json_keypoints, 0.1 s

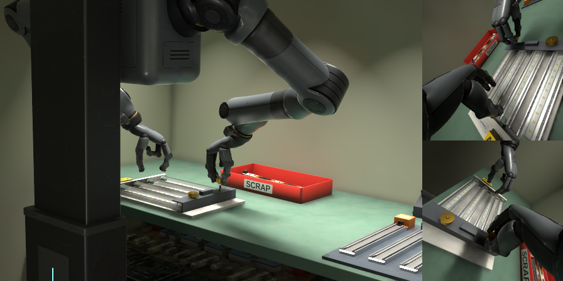R 428 61 940, 0 1 -100, 10 100 0, 17, tips 17 27 123, 25 60 125, 6 63 124, -14 42 56. L 376 275 947, -2 -1 -100, -86 51 1, 48, tips 17 -15 124, 26 -79 125, 6 -79 125, -13 -40 67. Base. Camera -889 -1035 1331, 75 64 -16, 65 -76 2
{"right": {"points": [428.3, 60.1, 1060.1, 426.0, 42.2, 940.0, 429.6, 79.2, 940.2], "thumb": [17.0, 27.5, 123.1], "index": [24.6, 59.5, 124.7], "middle": [5.6, 62.8, 124.5], "ring": [-13.5, 42.2, 56.4]}, "left": {"points": [377.5, 276.3, 1066.6, 346.3, 292.0, 946.9, 405.0, 257.6, 946.3], "thumb": [17.0, -14.6, 124.0], "index": [26.5, -79.2, 124.6], "middle": [5.6, -78.9, 124.9], "ring": [-13.1, -40.2, 66.7]}, "base": [0.0, 0.0, 0.000]}

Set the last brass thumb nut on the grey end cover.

{"right": {"points": [427.8, 59.5, 1053.0, 426.2, 49.0, 932.9, 428.3, 71.1, 933.0], "thumb": [19.4, 46.2, 117.2], "index": [23.7, 49.0, 121.5], "middle": [5.6, 53.2, 120.5], "ring": [-13.4, 42.2, 56.3]}, "left": {"points": [377.4, 276.3, 1066.6, 346.2, 292.1, 946.9, 404.9, 257.6, 946.4], "thumb": [17.1, -14.7, 124.0], "index": [26.6, -78.9, 124.7], "middle": [5.6, -78.7, 124.8], "ring": [-13.2, -40.2, 66.9]}}
